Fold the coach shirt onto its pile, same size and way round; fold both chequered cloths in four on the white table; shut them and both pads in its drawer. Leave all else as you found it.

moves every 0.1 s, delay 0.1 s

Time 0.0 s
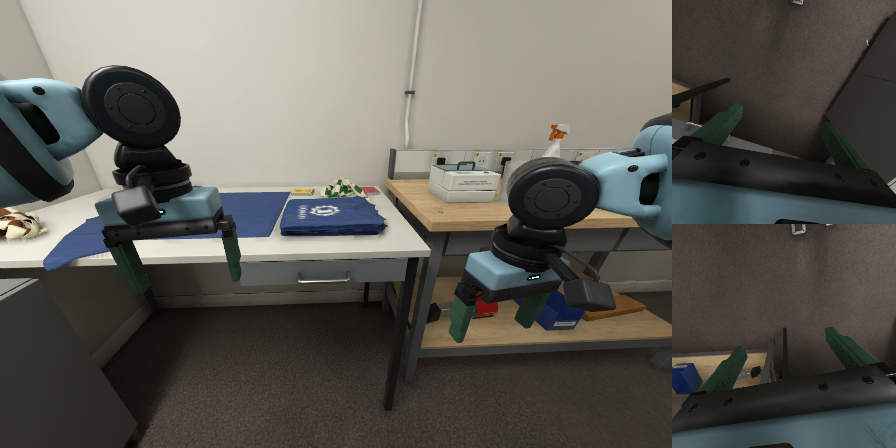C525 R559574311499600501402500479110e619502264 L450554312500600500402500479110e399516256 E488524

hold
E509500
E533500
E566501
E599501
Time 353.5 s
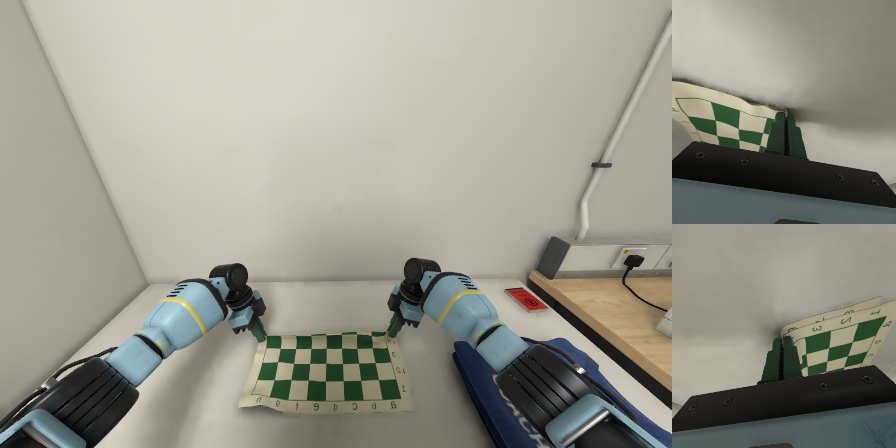C525 R542647364469595489503490401002e575589295 L449647361531595491497510599002e413591291 E500525

R501500500499500500510 L500500500500500500510
R501500500499500500505 L499500500500500500505
R500500500500500500509 L500500500500500500505
R499500500
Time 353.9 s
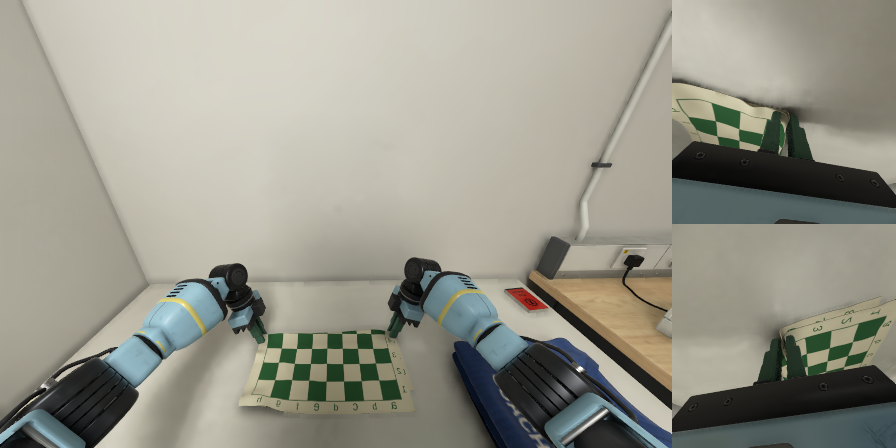C525 R542647364469594488503489401006e575589295 L448647361531595491497510599005e413591290 E500525

hold
L500500500
R500500500500500500514 L500500500500500500513
hold
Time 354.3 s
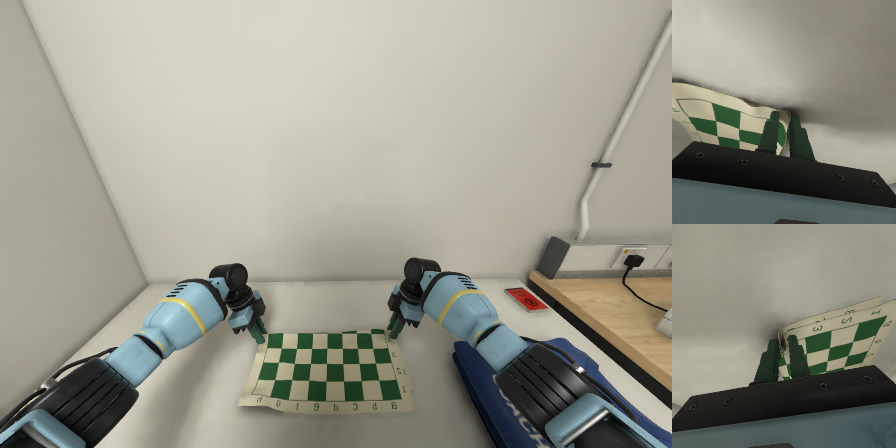C525 R542647364469595489503489401028e575589295 L449647361531595491497510599028e413591290 E500525

hold
hold
R500499500500500500511 L499499500500500500512
R501497500 L499497500
R503492501502500500500 L498491501502500500500
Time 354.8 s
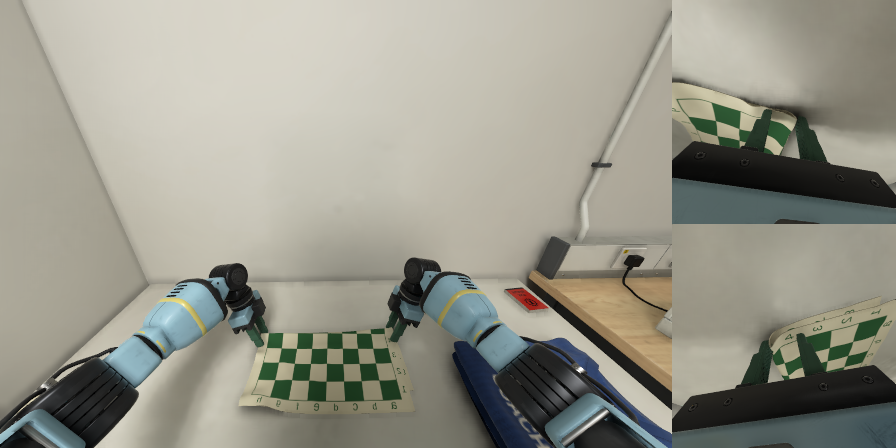C525 R542647364469595489503489401040e575589295 L449647361531595491497510599040e413591290 E500525

R505484502505500500500 L496483502504500500500
R506478502506499500500 L494478502505500500500
R507476502506500500500 L493476502506500500500
R507478498504503500500 L493478498505497500500
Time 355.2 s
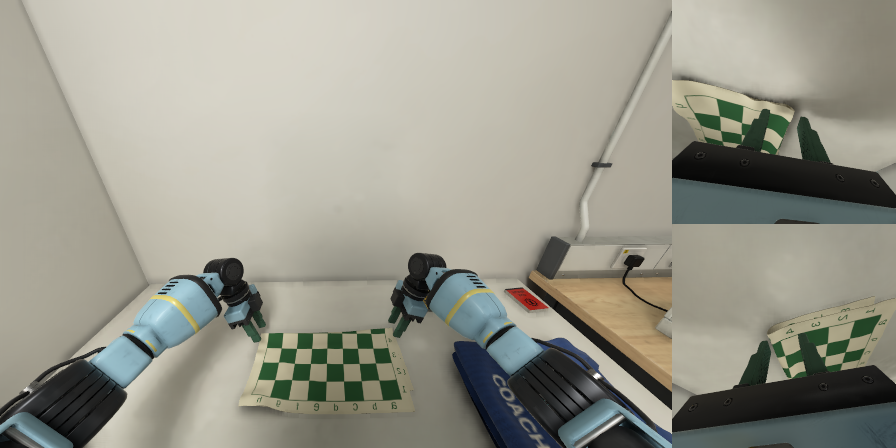C525 R544639365470595495504496400040e582590293 L446639362531595497497504600040e407590289 E500525

R507482490502509499500 L492483490503491501500
R508484484501514498500 L490487484501486501500
R508485481501516498500 L489487480500484502500
R508485479500517498500 L489488478500483502500
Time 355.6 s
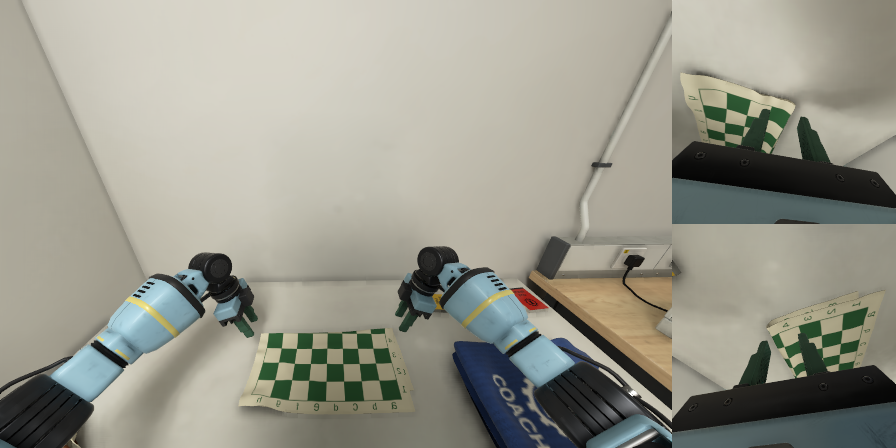C525 R548631360472596503488500401040e592594288 L442632357529596506482500598040e397593282 E500525

R508486479500518498500 L489488478500482502500
R508487481500516498500 L490489481499484502500
R507489483499514499500 L491490483499486502500e483498488
R505491487499511499500 L493493487500489501500
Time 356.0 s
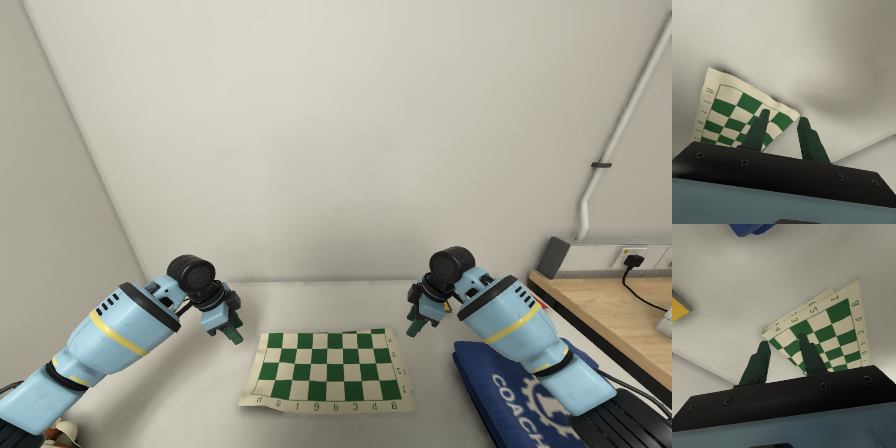C525 R551624352476597511464502407040e599598283 L438626348523597512458499591040e388593275 E500525

R504494490499508499500e509499496 L495495490500492501500
R503495494500505499500e508496498 L496496494499495501500
L498499497499498500500
L500500500
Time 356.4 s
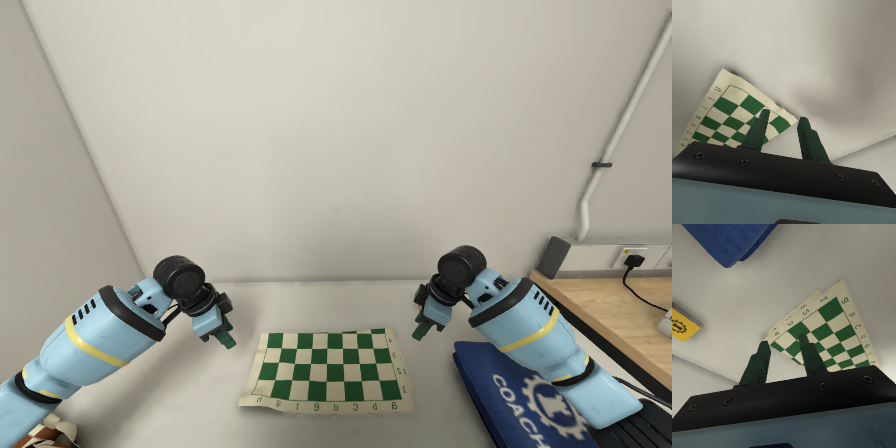C525 R553622348479597513454502411040e602597281 L436624344520597514448498586040e386593273 E500525

R499500500 L500500500500500500500
hold
hold
R500500500500501500500
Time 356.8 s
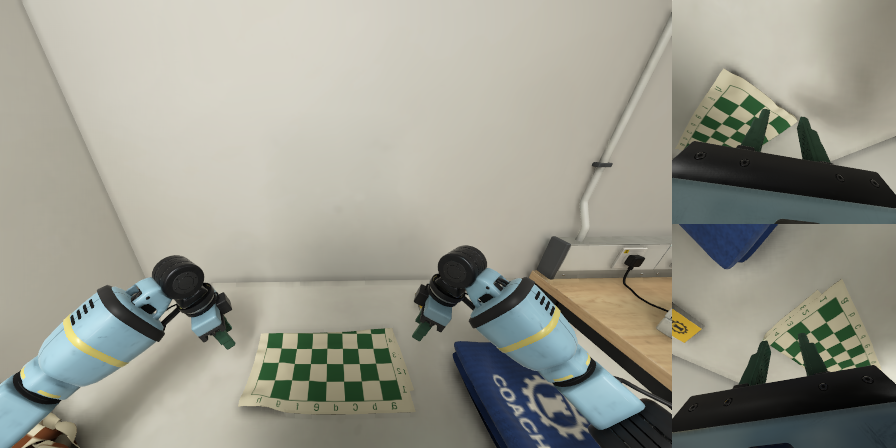C525 R552622348479597512455502411040e602597281 L436624344520597514448499586040e386593273 E500525

hold
R499501497500503500500 L500501497502501499500
R497502494499505500500 L499502493504502498500
R495503490499509500500e504501496 L497504488505503498500
